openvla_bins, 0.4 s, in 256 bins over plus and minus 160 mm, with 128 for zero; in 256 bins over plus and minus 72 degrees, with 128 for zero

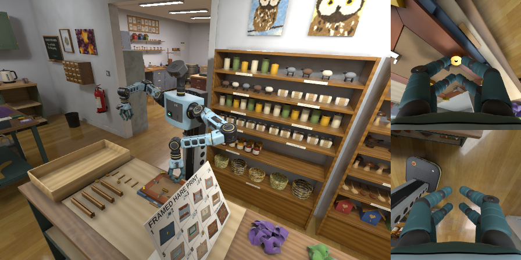R -567 -97 1515, -4 91 42, -91 -20 36, 12, tips 18 -14 131, 19 14 131, -19 14 131, -19 -14 131. L -110 292 1078, 1 97 23, 97 -6 22, 15, tips 19 16 130, 19 -15 131, -19 -7 128, -19 6 128. Base. Camera 787, 4 -91 -42

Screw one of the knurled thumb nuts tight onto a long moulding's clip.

128 128 128 128 128 128 26 128 128 128 128 128 128 128 128 128 128 128 128 128 128 127 128 131 129 17 128 132 129 128 121 131 128 125 130 128 132 130 128 128 128
